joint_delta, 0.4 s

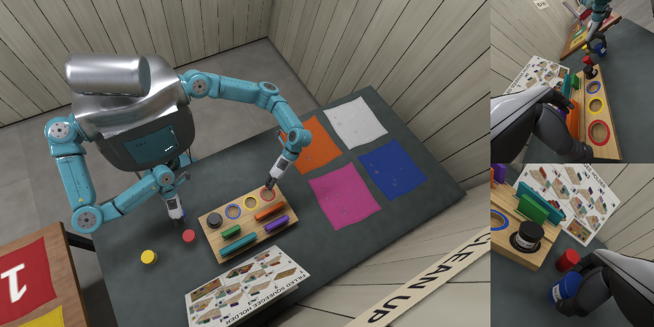R joints 74 15 -93 117 31 -108 111, 413 -27 875, 0 0 -100, 97 -26 0, 43, tips 15 16 124, 21 74 125, 4 74 125. L joints 43 64 -19 93 96 -82 -46, 480 382 974, 0 0 -100, -50 87 0, 75, tips 15 -2 124, 21 -92 125, 4 -92 126. Torso joints 294. Base. Camera 761 25 2016, -34 24 -91, 48 88 6

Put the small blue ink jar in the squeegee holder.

R633462492495638518523485t501516498i499490498m500494499 L499500500499500501499501t500500500i500500500m500500500 T501 B500500500
